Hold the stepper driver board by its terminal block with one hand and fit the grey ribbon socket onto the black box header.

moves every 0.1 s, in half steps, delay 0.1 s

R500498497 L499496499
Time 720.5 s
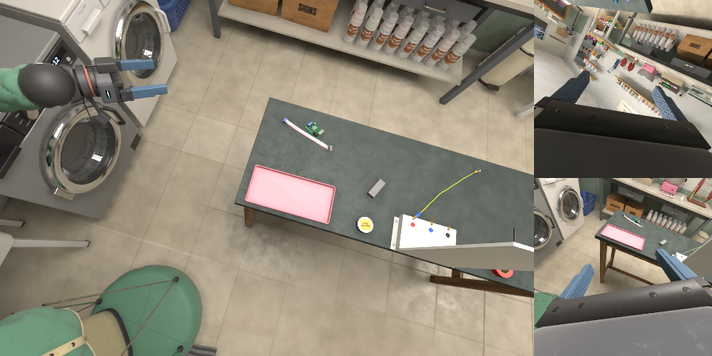C572 R520639202505541591590459514110e501684047 L442635358588527538454533583110e274661337

R500496500 L506498497499496499500
R500490506 L517502497493490499500
R502484513501500499500 L534508500489482497500
R504478518501498496500 L547514501483474497500
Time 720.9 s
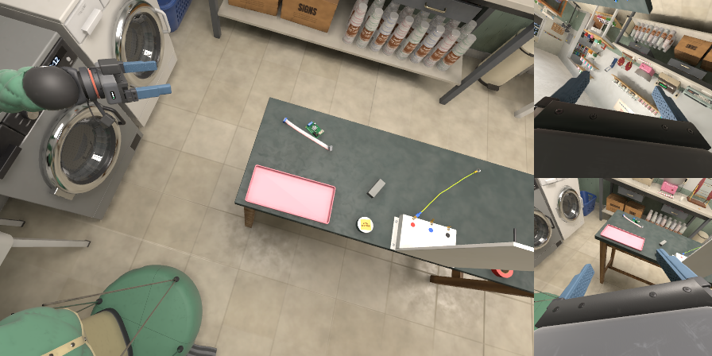C572 R521638203505541591590459514110e502684048 L444636358587528542450536579110e276659339

R505474524 L552516501480470497500
R506468528501498496500 L554514499479468496500
R506468528501498496500 L545514499482470496500
R505470524 L537510500486476495500
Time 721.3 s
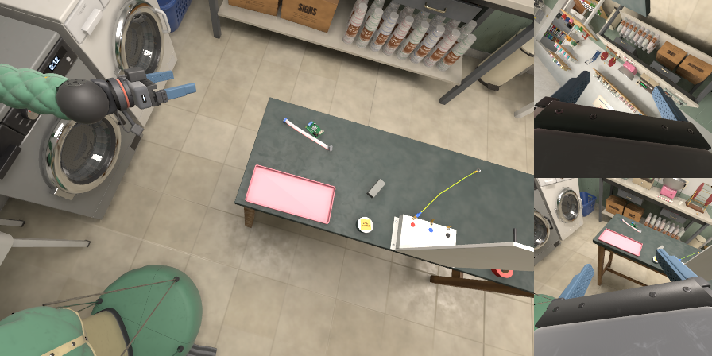C572 R522633209505541591589456515110e508684056 L456640359577533555436548561110e289642353

R502474521500498497500 L530508498487480496500e570346537
R502474521501498496500 L530508498486480497500e585326530
R505474521 L534508500486478497500e601322523
R507474524500498497500 L538512498484478499500e613346516
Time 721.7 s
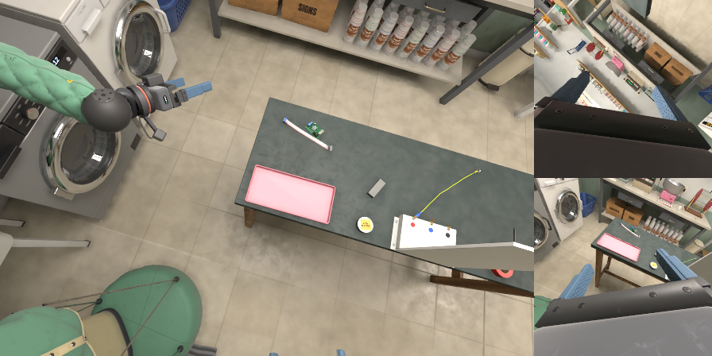C572 R523628214504540591588454516110e515683064 L463643359569536563430555545110e303611361

R507470530501498496500 L544512498483474497500e625368513
R505468532501498496500 L547516498482472496500e633390507
R505466535501498496500 L551516497480470497500e639408504
R508466538501498496500 L551516497479468496500
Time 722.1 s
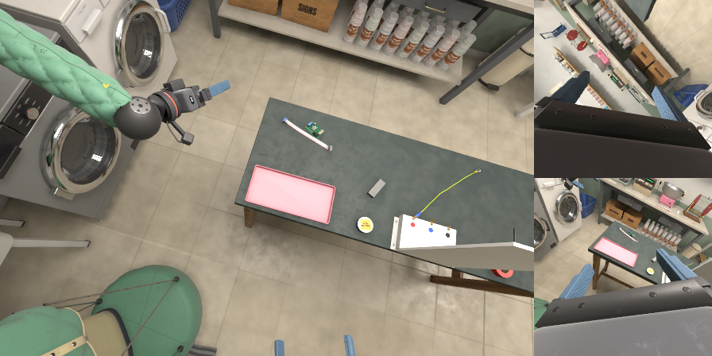C572 R525622221504540592586452517110e522682074 L473647359557543570424561524110e326584364

R508470541503498494500 L551516497479468496500
R508476541503498494500 L551518497479470496500
R508480544501496493500 L552516495479468496500
R509486545500496494500 L552516495479468496500
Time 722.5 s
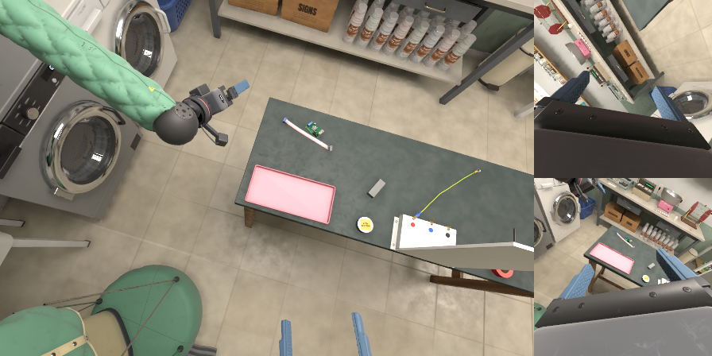C572 R527617230504539592584449518110e528680086 L484651359541553574424565496110e351572363

R508496547501498496500 L552516495479470496500
R506500548503498494500 L552518495480468495500e602500490
R508506547501498493500 L549518495480468495500
R509510545501496493500 L551518494479470496500
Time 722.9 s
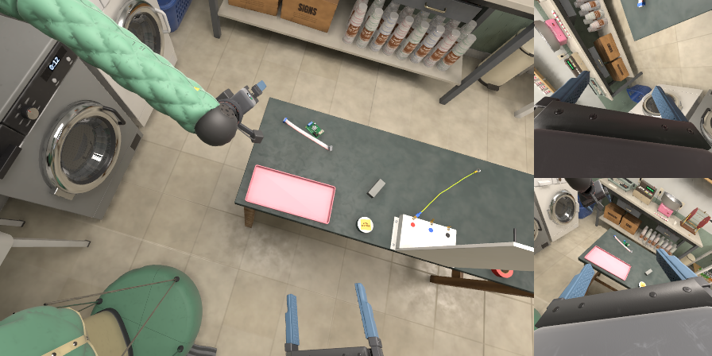C572 R529617241503538592581445520110e532680097 L495656358525563573430564469110e371568360

R508514544 L552514495479470496500
R508518541501498496500 L551516494480470495500
R508520541501498493500 L552516492480468495500
R509520542501498493500 L552518492479468496500
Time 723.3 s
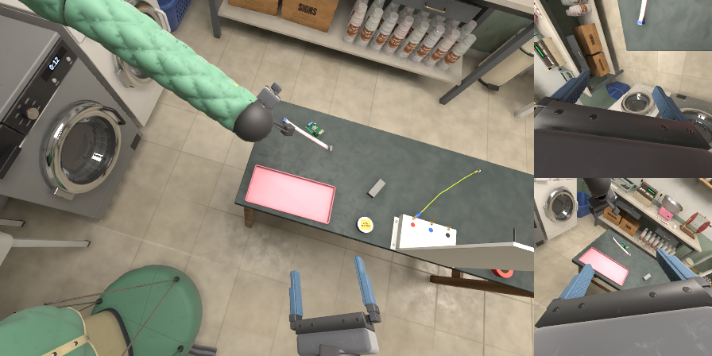C572 R532621251503538593579442521110e533682105 L507660357512574567442560444110e387569358

R508518544501498496500 L554518494479470496500e579532488
R509518542501496496500 L552518492480470495500
R508520544501496493500 L554518494480468495500
R509520542501498493485 L554516491480468495485
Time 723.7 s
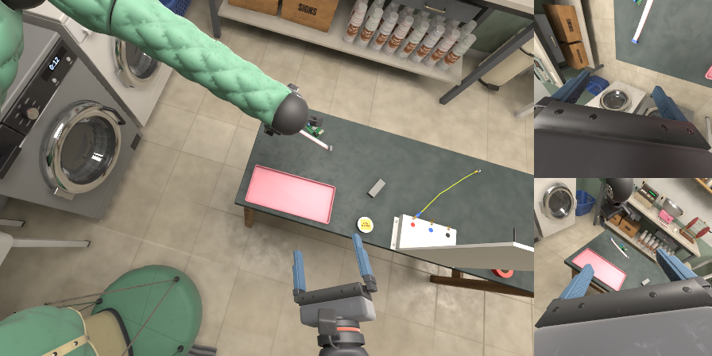C572 R534626260502537593576439523110e533685112 L518665356500583556459551424110e401573355

R506518542501498496500 L554516491480470495500
R506520542501498496478 L555516489480470495470
R508520544501498496500 L545512494483474495500e566522475
R508520544501498493500 L524506495489484497500e546512481
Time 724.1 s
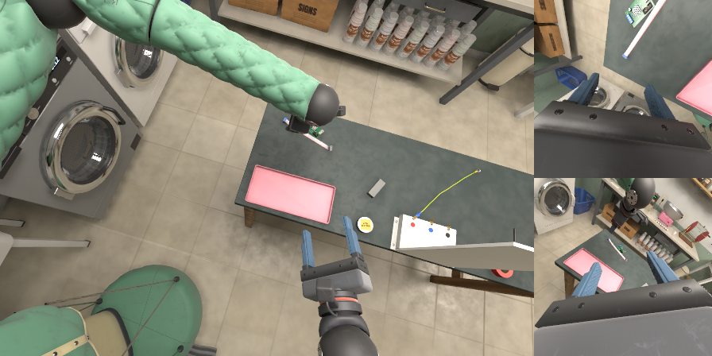C572 R536630270502536593573436524080e532687119 L530669355491590542479539410080e413578352

R503512531
R499502513
hold
hold
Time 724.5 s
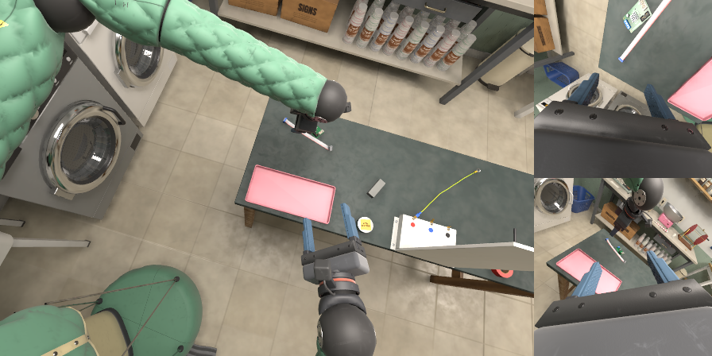C572 R537633275502536593571434524080e532688123 L532669354490592538484537408080e417578350

R500498497 L499498499
hold
hold
R499494496 L497494497
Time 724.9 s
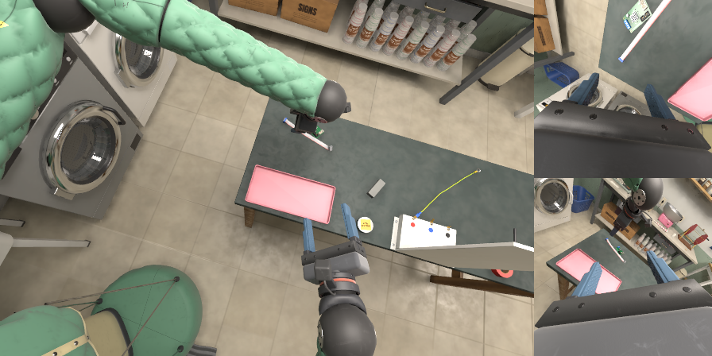C572 R537633275502536593571434524080e532688123 L532670355490592539484537408080e417578350

hold
hold
hold
L476496499504502496485
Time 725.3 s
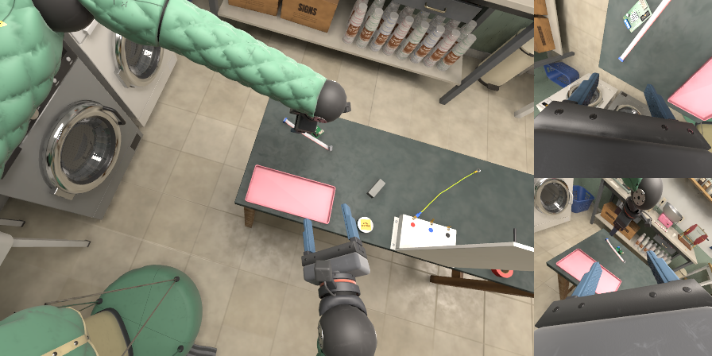C572 R537633275502536593571434524080e532688123 L532669354490592539484537408080e417578350

R499498499500498500500 L449494498506502491470
R496496499 L419490500508502489500
L400490500511504486480
L388490500514504483500e397500537
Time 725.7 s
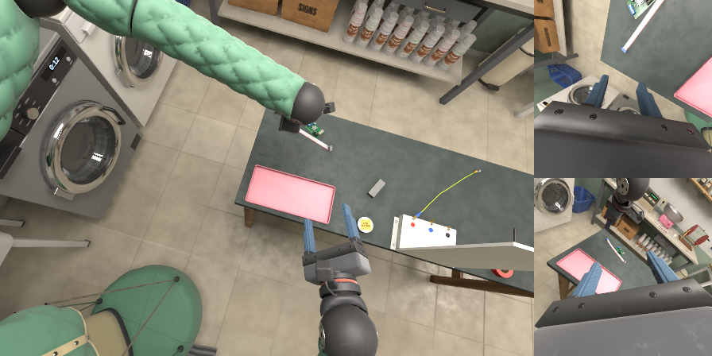C572 R537633275501536593571434524080e532688123 L520668355497590543485542411040e407575354

L390492499512504481496e396504532
L391492500513504484500e398496524
L394490500513504484500
R501498496 L391490500511504483500
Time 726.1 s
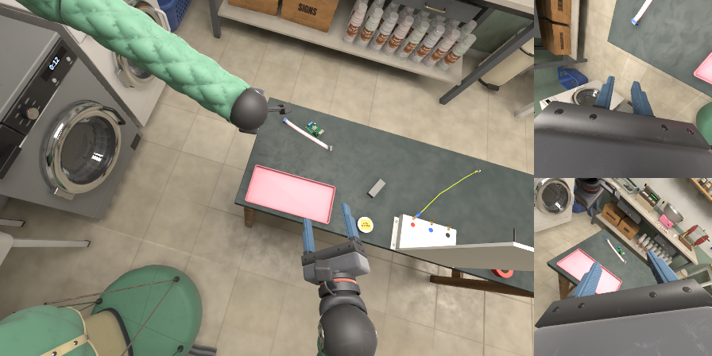C572 R537633275501536593571434525080e532688123 L497667355510585552488552416030e382573361

L391492506510506481500
L397492511508506480500e367556522
L401492515507508479500
R499498499 L414494519503510480500
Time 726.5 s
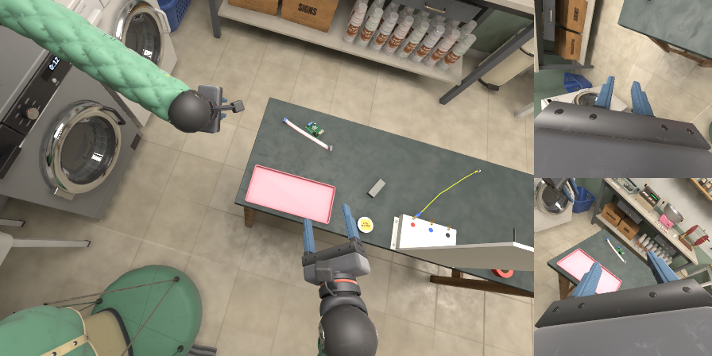C572 R537633275501536593571434525080e532688123 L475666357524579556493559420030e352580366

L427496524500510480500
L434496525498510479500
L441496526497512477500
L447494532497512477500
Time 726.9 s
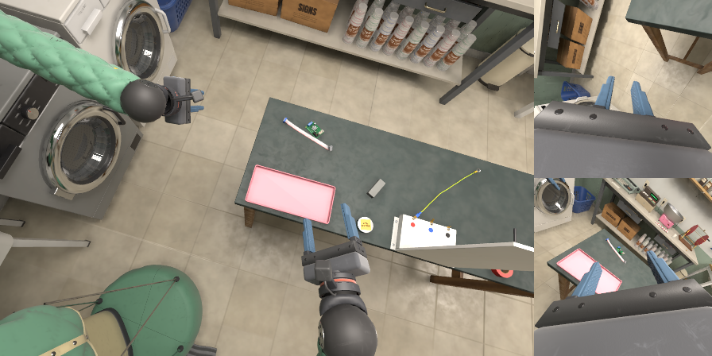C572 R537633275501536593571434525080e532688123 L459665363541574553495560420030e320600366

L451496533494512477500
L452498535491514477500
L454498536493514476500
L461498534490512476500
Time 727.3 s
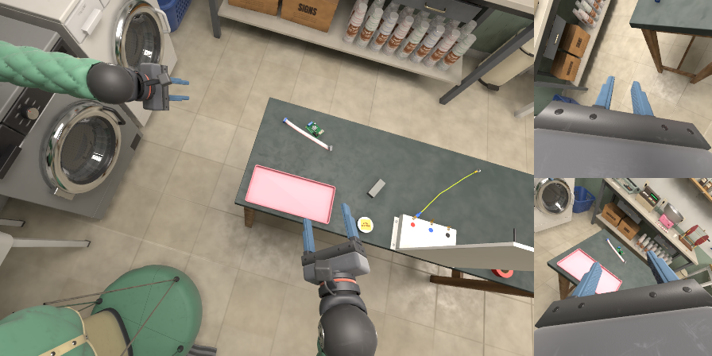C572 R537633275501536593571434525080e532688123 L449665371557569544497556417030e294628357

L483500531481506476500
L505500527477502480500
L509498514486502489500
R500498497 L503498503
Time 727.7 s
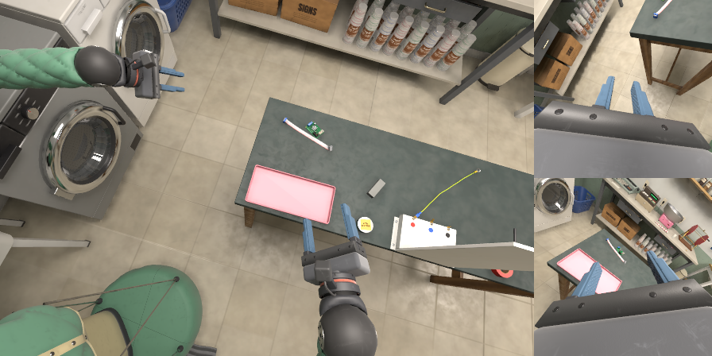C572 R537633275501536593571434525080e532688123 L447666377569565533501545411030e284645349

R499496496
L497496497
hold
L499496499500498500500e509504506
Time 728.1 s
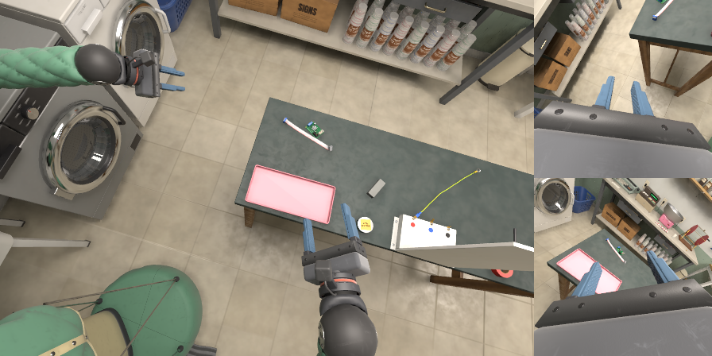C572 R537633275501536593571434525080e532688123 L446666377569564533501545410030e283646349

Le510516504
Le514526503
Le513528501
Le511530500
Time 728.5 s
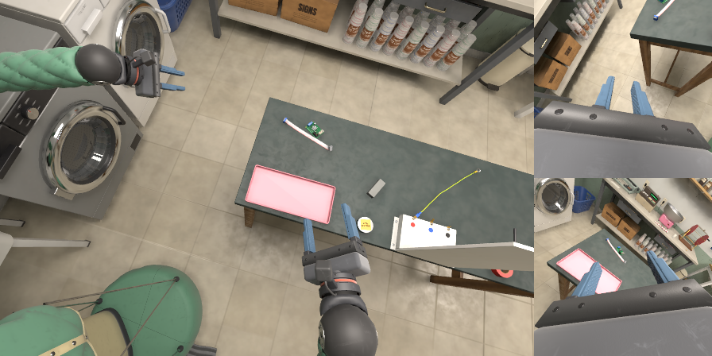C572 R537633275501536593571434525080e532688123 L447666378569564533502544410030e285653348

Le514530500
Le513534498
Le518538498
Le518544496
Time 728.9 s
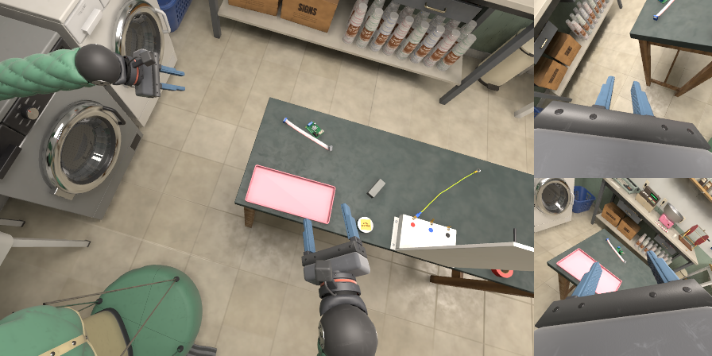C572 R537633275501536593571434525080e532688123 L447666378569564533502544410030e286660347

Le520548494
Le525550494
Le524552493
Le521538495
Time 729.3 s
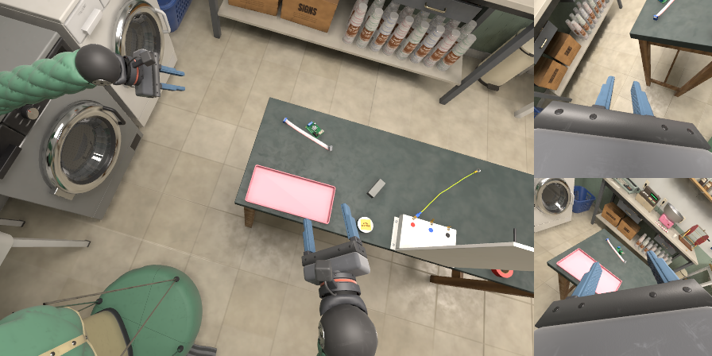C572 R537633275501536593571434525080e532688123 L447666378569564533502544410030e290671344

hold
L499496496
hold
hold
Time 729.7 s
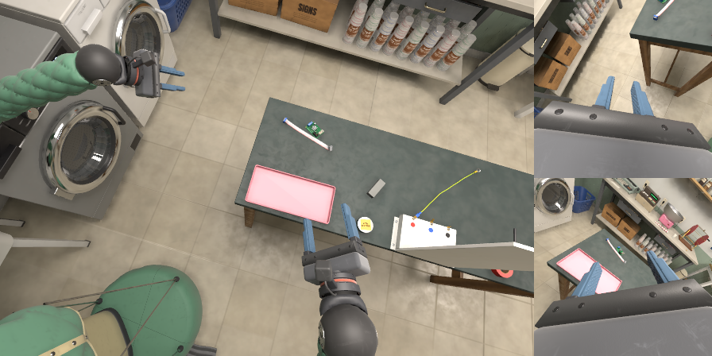C572 R537633275501536593571434525080e532688123 L447666377569564533502544410030e292676343

hold
R500498500500500500490 L530500495489496500500
R500498503 L559504491480490500500
R501500504501500499480 L569504489479488502500e550400569
R500502503 L555506489480490503500e538392559
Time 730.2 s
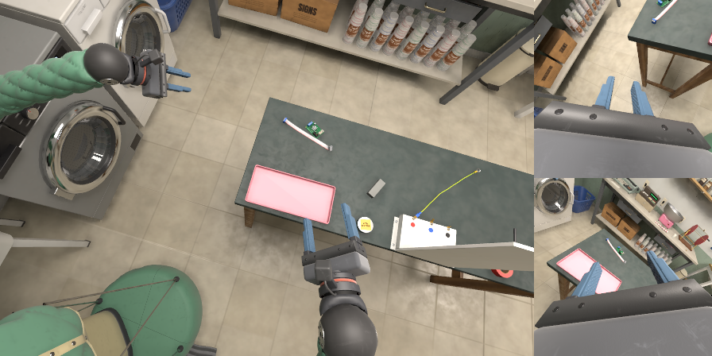C572 R537633275501536593571434525072e532688123 L453667377568567531504538408030e297671348

R499500501 L538502490486492503500e534424542
R499498501 L531500491489492503500e547484526
R499500501 L532500490489494503500e564542515
R501500504500500500490 L535500490489494503500e576578505
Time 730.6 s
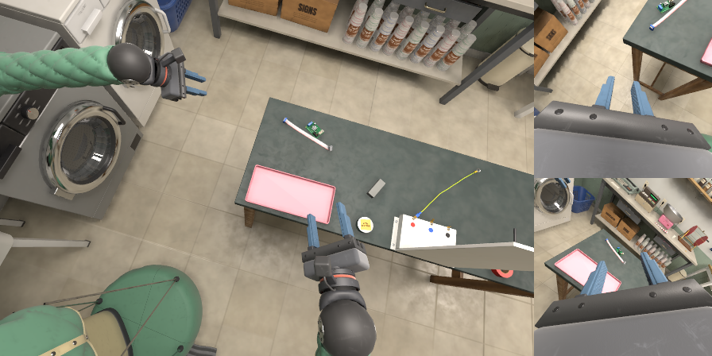C572 R537634277502536593571433524060e532689125 L463669375564572528511527404030e307658358

R502502507 L547504487486492503500e600606497
R502502510501498499500 L561504486482488504500e617598500
R503506511500498497490 L570506482480488506500e623574503
R503506514500498497500 L580504481479484507500e634560503
